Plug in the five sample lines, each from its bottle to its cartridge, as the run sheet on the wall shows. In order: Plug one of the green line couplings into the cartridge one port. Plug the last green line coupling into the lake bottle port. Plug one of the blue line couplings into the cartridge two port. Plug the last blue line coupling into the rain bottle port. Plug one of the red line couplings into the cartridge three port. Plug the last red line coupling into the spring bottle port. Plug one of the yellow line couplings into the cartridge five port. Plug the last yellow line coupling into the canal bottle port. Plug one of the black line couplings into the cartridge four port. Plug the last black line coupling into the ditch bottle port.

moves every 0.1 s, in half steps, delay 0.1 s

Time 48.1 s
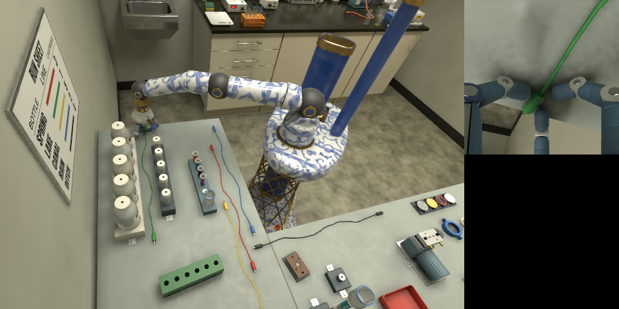C548 R421724477490599508403492479029t500477632i519511633m480512633e504639459

hold
Rt500505500i496498500m504497500
hold
Rt500505500i496498500m504497500
Rt500503500i496497500m504498500
Rt500503500i496497500m505498500
Rt500498501i496497500m501500500
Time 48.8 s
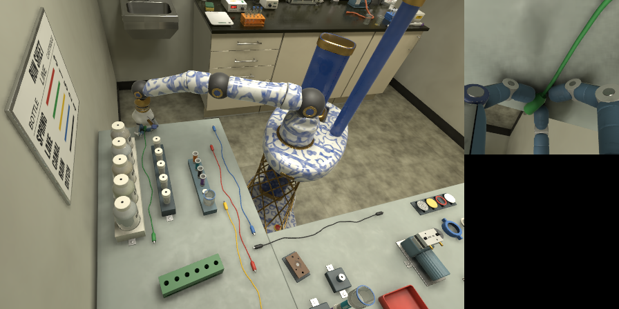C548 R421724477490599508403492478019t500483632i515509633m484509633e504639459

Ri495498500
Rt500498500i495497499m499500499
Ri495497499
Ri495497500
Ri496497500
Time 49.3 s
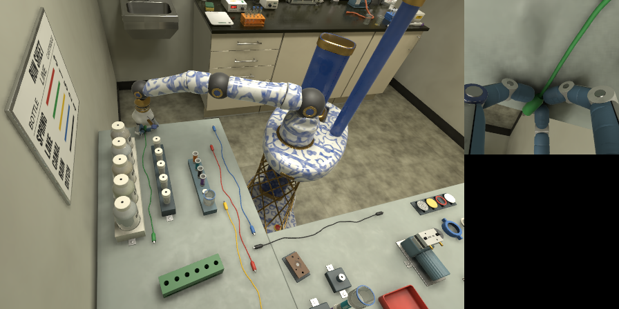C548 R421724477490599508403492478014t500482632i509505633m485509633e504639459

Ri495497499
Ri495497499
Ri495497499
Rt500502500i499499499m502499499
Rt500504499i497498497m505497498
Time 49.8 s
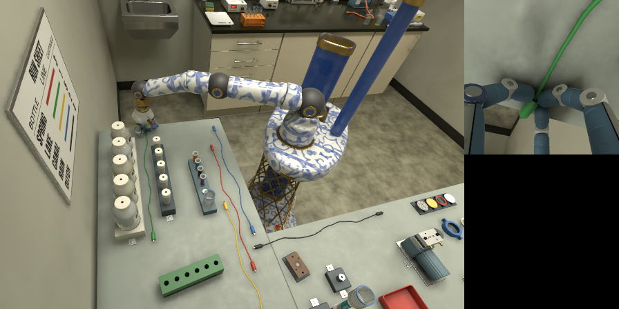C548 R421724477490599508403492478009t500482632i502502633m485509632e504639459

hold
hold
R500498500t500504498i496497497m503498498
R500494500i495497496m504498498
R500486500t500505498i495496496m505497497
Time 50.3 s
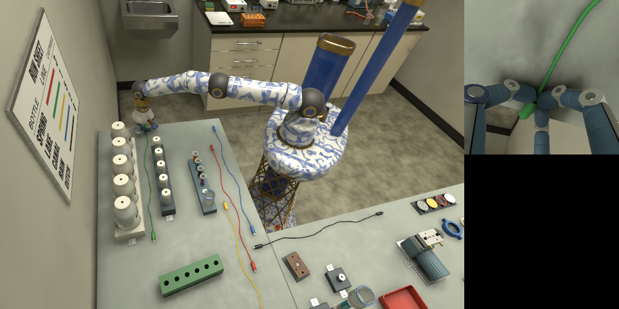C548 R421724477490599508403492478005t500484632i501502632m489507631e504639459

R500474500
R500464500t500505498i494496495
R500454500m505497497
R500460500
R500478500t500505497i493495495m505496497
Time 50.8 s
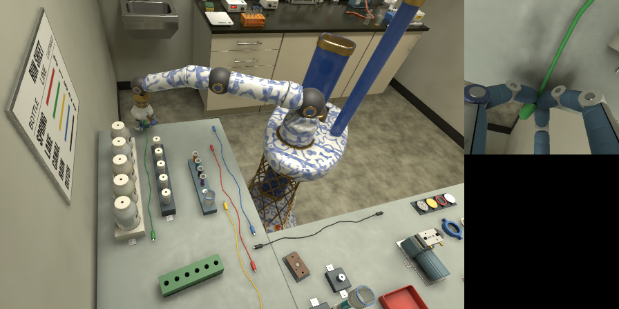C548 R420717477490599508403492478003t500485632i501502632m490507631e504632458

R500494500
Rt500506497m506496496
Ri493495494
hold
R500476494500502500500i492495494m507496496
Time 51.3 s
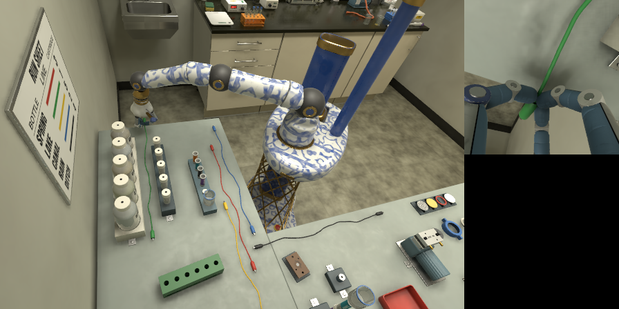C548 R421714477490599508403492479003t500486632i501501632m490506631e504630458

R503432486500504500500t500507496i492494493
R507396473500508500500
R509384462499512501500i491494493m507495495
R509384450497516500500
R511386443497516500500
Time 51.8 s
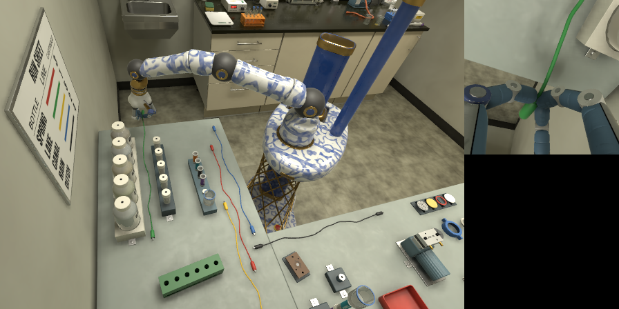C548 R421696472489599508402491484002t500486632i501501632m490506631e506615455

R515392433499516499500t500508496i491494492
R519400423499516499500
R524414412499516499500
R527430401499516501500
R530442392499516501500m508495495
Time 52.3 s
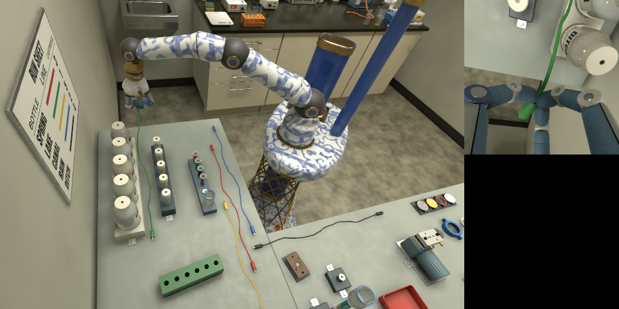C548 R426669454490599508400490499002t500486633i501501633m490506631e513598445

R531450388497516500500
R533456386499516499500
R534458385499516499500e525478454
R534458385497516500500
R533458386497514500500
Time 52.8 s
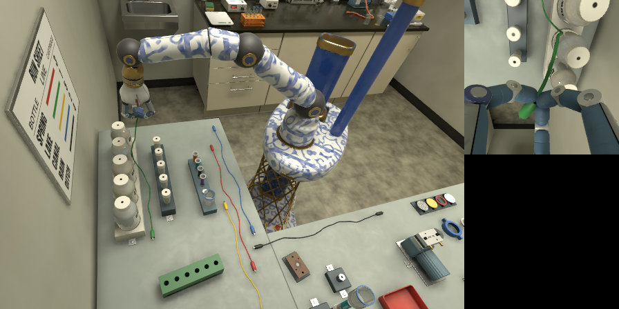C548 R434656425490599508402489513002t500486633i501501633m491506632e520588431

R531458385499514501500
R531460385499516501500
R534458388497516500500
R537458388497516500500
R544458392500514500500
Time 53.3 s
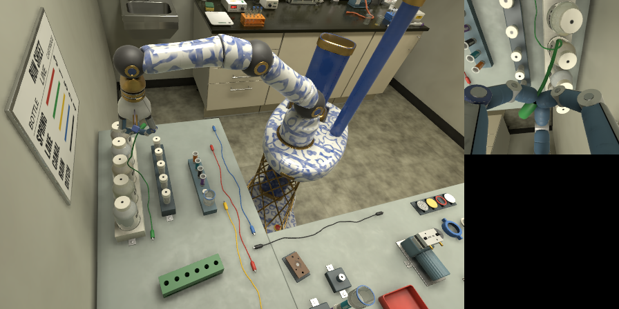C548 R442645395490599508405488527002t500486633i501501633m491506632e525588418

R557456396500514500500
R573454412497516500500
R588456430497516500500
R604456445499516501500
R611458458499516501500
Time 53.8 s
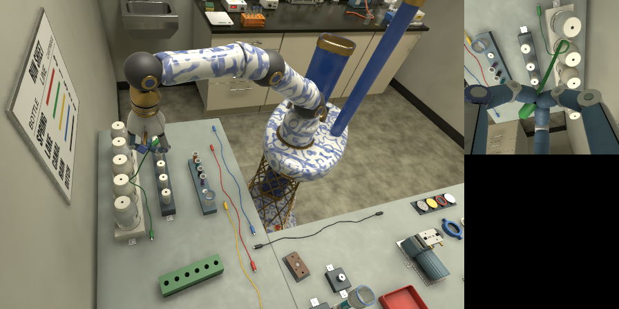C548 R459634370490599508410488541002t500486633i501501633m491506632e534585407

R589468472497512500500
R545482488499506499500
hold
hold
hold
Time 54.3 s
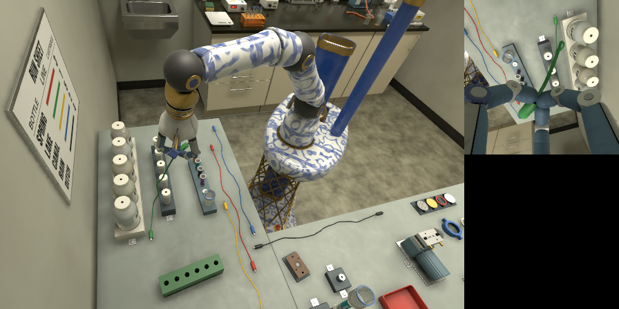C548 R476627363490599508413487549002t500486633i501501633m491506632e547574407

hold
hold
R507498499
R547484487500506500500
R590468474499512501500
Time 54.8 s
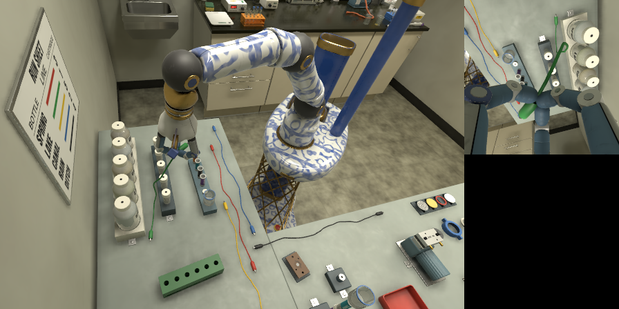C548 R477627363490599508413488548002t500486633i501501633m491506632e547574407

R616458468499516501500
R618458468499516501500
R613460468500516500500
R614462466499516501500
R611472463494514506500
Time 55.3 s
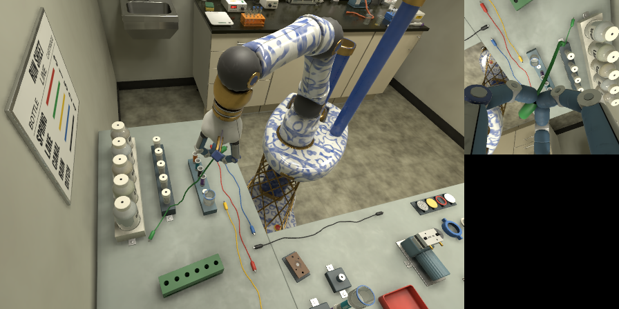C548 R504618355490599508421487559002t500486633i501501633m491506632e564564411

R593492465489512514500
R522530480479510524500
R452564498469506531500
R411582508462500533500
R401584512459498533500
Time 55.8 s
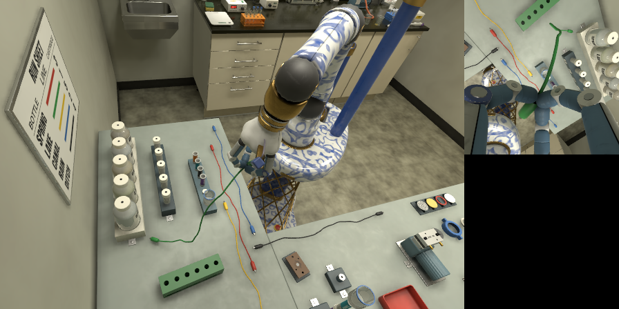C548 R516621348474596495429484569002t500486633i501501633m491506632e575558420

R403580514455498532500
R401582515454498530500
R401582521454500530500i490494492
R403584531455504532500
R407584546457510536500
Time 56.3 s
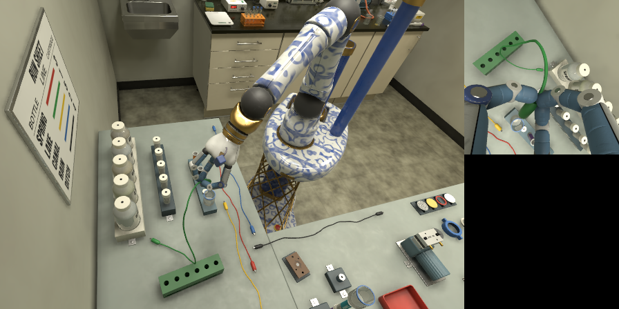C548 R491642350451577461431493572002t500486633i501501633m491506632e573557426

R414582562461516537500t500508495
R429578576466522540500
R437578590469526546500e416564420
R442580594474524547500
R449582584478518543500
